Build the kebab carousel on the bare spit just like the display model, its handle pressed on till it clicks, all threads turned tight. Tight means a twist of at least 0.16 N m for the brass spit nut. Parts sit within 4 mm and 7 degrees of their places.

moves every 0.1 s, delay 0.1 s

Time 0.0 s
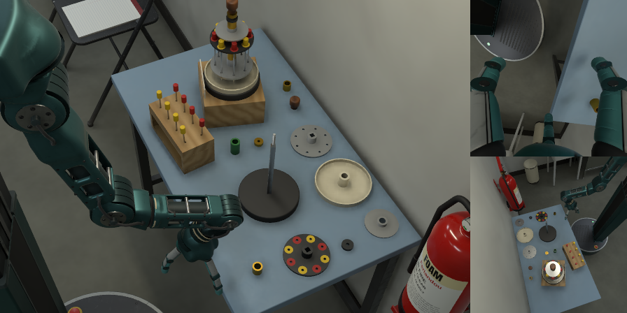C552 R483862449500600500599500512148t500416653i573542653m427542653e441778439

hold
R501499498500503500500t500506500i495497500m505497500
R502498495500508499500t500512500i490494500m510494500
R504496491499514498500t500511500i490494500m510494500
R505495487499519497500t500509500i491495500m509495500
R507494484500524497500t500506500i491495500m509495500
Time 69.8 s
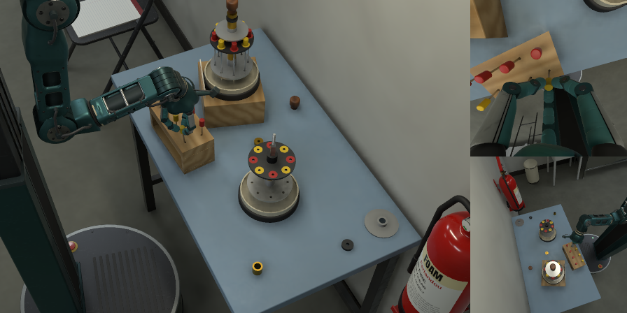C552 R469833538500600500463500407011t500486652i512507653m488507653e401783499

Rt500520489i474485481
R500498500m522487484
R500490500
R501479500
R502468500
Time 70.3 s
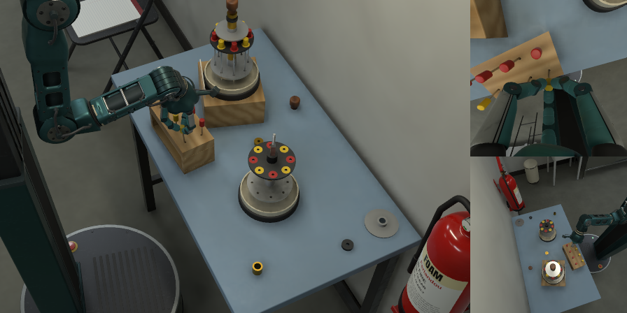C552 R469832538500600500463500407009t500488652i511506653m489506652e401783499

R502461500
R502457500t500521488i473484479m524486482
R505456499t500523486i470482476m527485479
R517459496500501500500t500526484i467480472m530483476
R531463492501501499500t500527482i466480470m531483474
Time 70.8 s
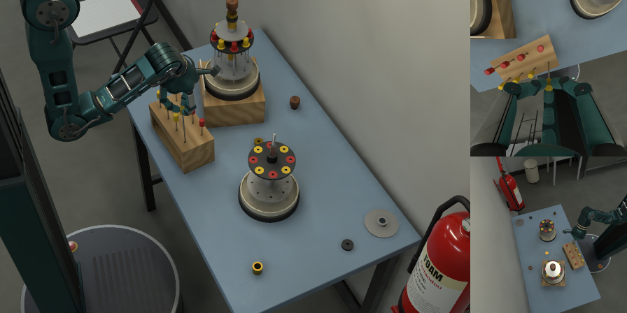C552 R470811538501600500463500407008t500488652i511506653m489506651e408784502

R544470488501502499500t500526483
R552475486501502498500t500521487i471483478m525486481
R556479485501502498500t500519489i474484481m522488484
R556480484502501499500i474484481
R556481484502501499500i474484481
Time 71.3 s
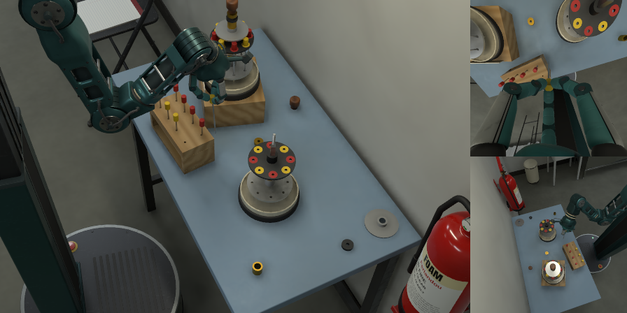C552 R493796531504600502461503408008t500488652i511506653m489506651e434782507

R555482483501501499500
R555484481t500520488i473483479m524487482
R554486477500501500500t500523486i470482475m527485479
R550489471500502500500t500525484i467480472m530484476
R544492465500502501500t500526483i466479470m531483474
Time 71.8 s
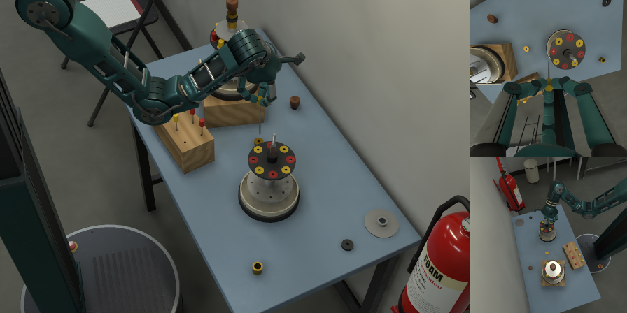C552 R522787521503600504459505409008t500488652i511506652m489506651e460771504

R532497461499502503500i466479470
R519501462497502505500i466479470
R509507471497502504500
R503510483498501503500
R500508492t501524485i468481474m528484478
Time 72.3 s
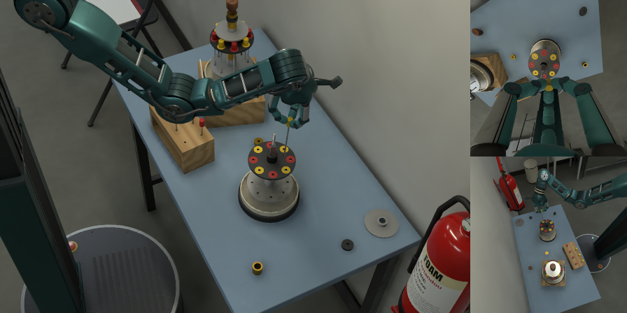C552 R537786503497600502456500410008t500488652i511506652m489506651e473760495

R500502498499500500500t501519490i474484481m522488485
R500500500i474484481m522488485
Ri474484481
Ri474484481m523488484
R500500501499500499500t501519489i474484481m523488485
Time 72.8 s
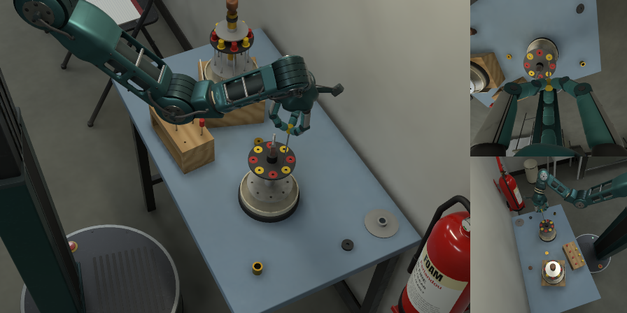C552 R537788501495600501456499410009t500488652i511506653m489506651e473760494

Rt501519489i474483481m523488485
R500500501499500499500t501519489i474483481m523488485
Rt501519489i474483481m523488484
Rt501519489i474483481m523488484
Rt501519489i474483481m523488484
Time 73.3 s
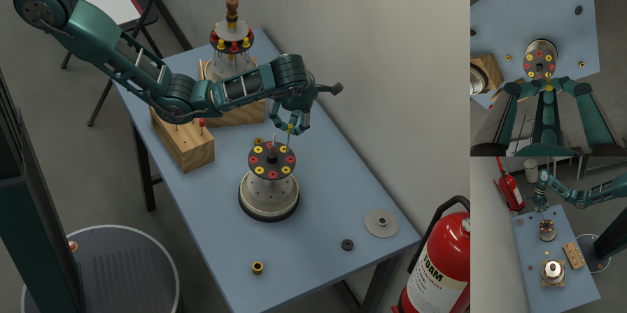C552 R537788501497600499456498410009t500488652i511506653m489506652e473760495

Rt501519489i474483480m523488484
R500500500500500499500t501519489i474483480m523488484
R500500500501500498500t501519489i474483480m523488484
Rt501519489i475483480m523488484
Rt501519489i475483480m523488484
Rt501519489i475483480m523488484
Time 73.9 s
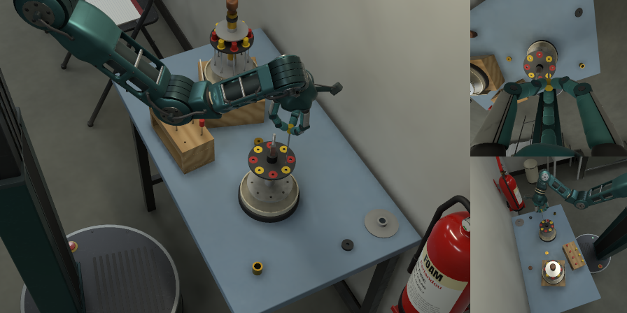C552 R537788501499600500456500410009t500488652i511506653m489506652e472761495

Rt501519489i475483481m523488484
R500501500t501519489i475483481m523488484
R499505500500500499500t501519489i475483481m523488484
R499510500t501519489i475483480m523488484
R500512500t501519489i475483480m523488484
R500512500t501519489i475483480m523488484
R500512500t501519489i475483480m523488484
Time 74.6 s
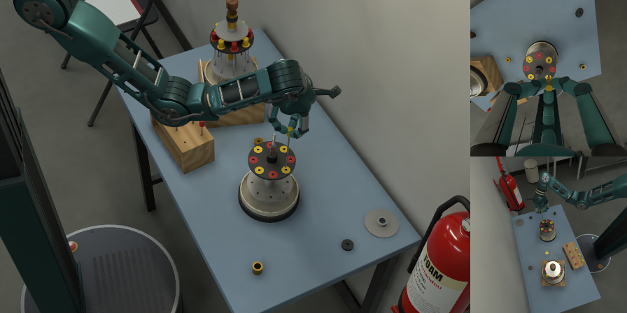C552 R537792501500600500456500410009t500488652i511506653m489506652e470762495

R500513500t501519489i475483481m523488484
R500518500t501519489i475483481m523489484
R500524500t501519489i475483480m523489484
R500532500t501519489i475483480m523489484
R500537500t501519489i475483480m523489484
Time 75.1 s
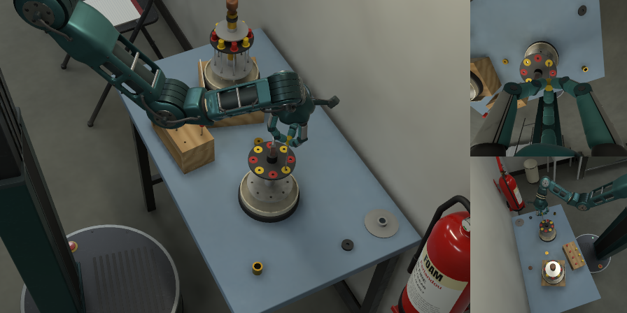C552 R537801501499600500456500410009t500488652i511506653m489506652e468765495

R500536500t501519489i475483481m523489485
R500531500t501522487i472481477m526487481
R500524500t501524485i469479474m529485478
R500518500t501522487i472481477m526487481
R500516500t501519489i475482481m523489485
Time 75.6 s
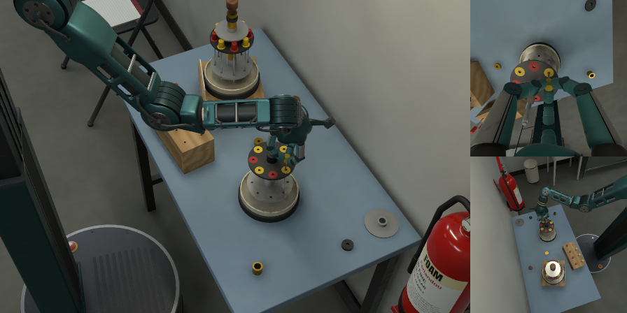C552 R537818501499600500456500410008t500488652i511506653m489506651e465767496

R500516500t501519489i475482480m523489484
R500515500t501519489i475482480m523489484
R500513500t501515492i480486486m518491489
R500508500t500505498i493495496m506497497
Rt500499500i501500500m499500500
